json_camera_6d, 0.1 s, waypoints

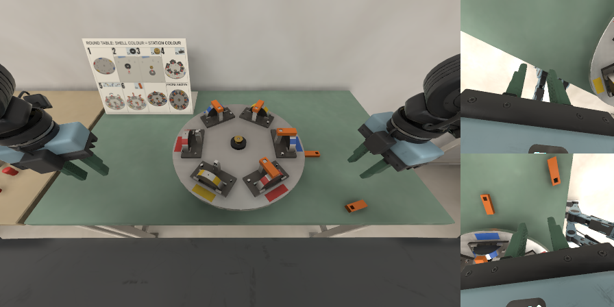R 321 30 378, 0 59 81, 19 79 -58, 36. L -313 42 347, 0 58 82, 97 -21 15, 36. Base. Head 0 54. Camera 1314, 0 -59 -81
{"right": {"position": [0.321, 0.030, 0.378], "rotation": [0.981, -0.154, 0.114, 0.192, 0.791, -0.581], "gripper": 0.036}, "left": {"position": [-0.313, 0.042, 0.347], "rotation": [-0.262, -0.787, 0.559, 0.965, -0.214, 0.150], "gripper": 0.036}, "base": [0.000, 0.000, 0.000], "head": [-0.002, 0.944]}

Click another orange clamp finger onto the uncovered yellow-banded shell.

{"right": {"position": [0.321, 0.030, 0.378], "rotation": [0.982, -0.154, 0.111, 0.190, 0.791, -0.582], "gripper": 0.036}, "left": {"position": [-0.313, 0.041, 0.348], "rotation": [-0.263, -0.793, 0.550, 0.965, -0.216, 0.150], "gripper": 0.036}, "base": [-0.017, 0.042, 0.000], "head": [0.003, 0.942]}
